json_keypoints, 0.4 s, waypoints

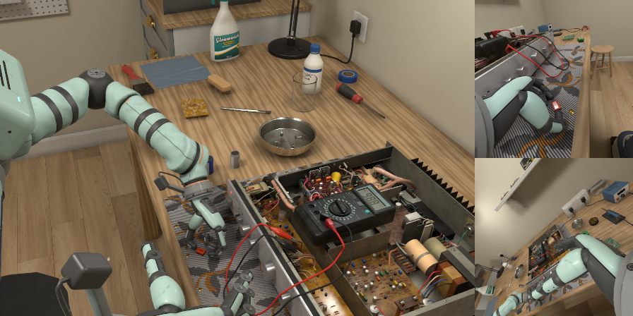R 391 -301 1181, 31 93 -18, 84 -36 -40, 81, tips 13 -10 103, 18 89 104, 3 90 105. L 485 55 798, -41 -35 -84, -65 76 0, 16, tips 14 -19 90, 14 -59 91, 5 -37 62. Camera 317 -610 1542, 28 76 -59, 94 -34 0
{"right": {"points": [353.2, -413.3, 1202.7, 348.3, -283.3, 1201.1, 433.1, -319.5, 1160.8], "thumb": [12.6, -10.3, 103.3], "index": [17.8, 89.0, 104.3], "middle": [3.4, 89.6, 105.3]}, "left": {"points": [534.7, 96.3, 899.2, 473.3, 68.3, 798.4, 496.7, 40.7, 798.3], "thumb": [14.1, -19.2, 90.1], "index": [14.2, -59.2, 91.0], "middle": [5.4, -36.7, 62.3]}}

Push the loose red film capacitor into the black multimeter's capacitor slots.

{"right": {"points": [353.9, -413.3, 1202.5, 349.0, -283.3, 1200.8, 433.8, -319.5, 1160.6]}, "left": {"points": [534.6, 96.4, 896.9, 475.4, 65.7, 796.0, 494.1, 43.6, 795.9], "thumb": [14.2, -24.2, 90.7], "index": [14.6, -53.9, 91.8], "middle": [5.4, -36.7, 62.5]}}
